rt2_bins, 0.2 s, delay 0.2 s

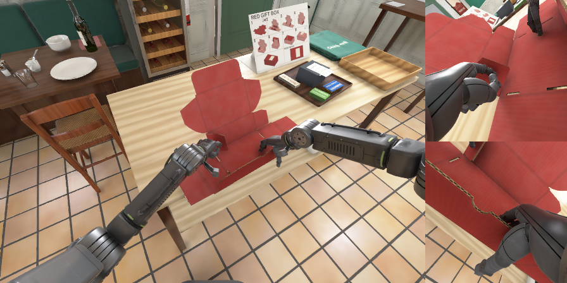R 561 -217 802, -15 -2 -99, 84 52 -14, 81, tips 13 -5 104, 18 88 105, 4 91 105, -11 90 102, -23 87 86. L 552 2 820, 20 -9 -97, -89 40 -22, 0, tips 28 -65 80, 24 -91 102, 4 -34 54, -9 -32 50, -18 -32 46. Base. Head 0 50. Camera 128 0 1418, 64 0 -77, 0 -100 0

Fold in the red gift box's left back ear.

0 128 128 128 128 128 128 41 128 128 128 128 128 128 128 127 128 128 128 128 128 128 128 128 128 128 128 128 129 255 128 128 128 128 127 128 128 128 128 128 128 128 128 128 128 128 128 128 128 128
